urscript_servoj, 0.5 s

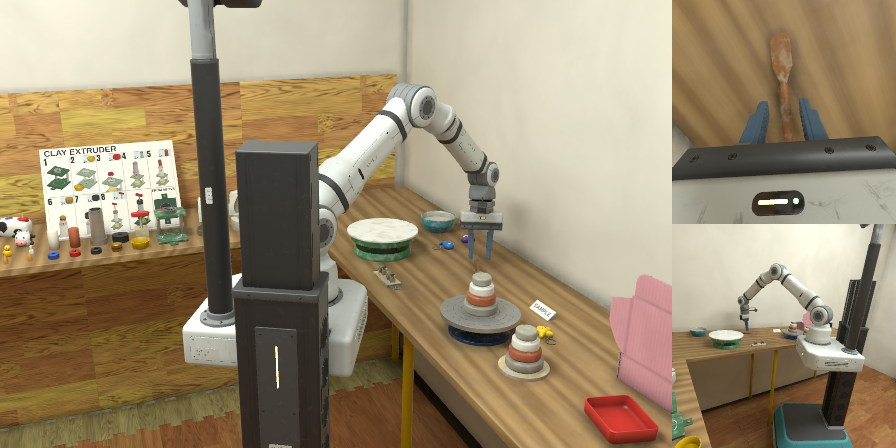R joints 38 51 81 -8 55 -37, 519 -394 806, -17 -1 -99, -6 100 0, 36. Torso joints 455. Base. Camera -1330 -306 1514, 93 16 -32, 17 -99 -1
servoj([0.6691, 0.8894, 1.4214, -0.1356, 0.9668, -0.6457])
rq_move(172)
set_torso([0.455])
set_base([0.000, 0.000, 0.0000])

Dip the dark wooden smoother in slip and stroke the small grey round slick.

servoj([0.6681, 0.9377, 1.4231, -0.1408, 0.9168, -0.6362])
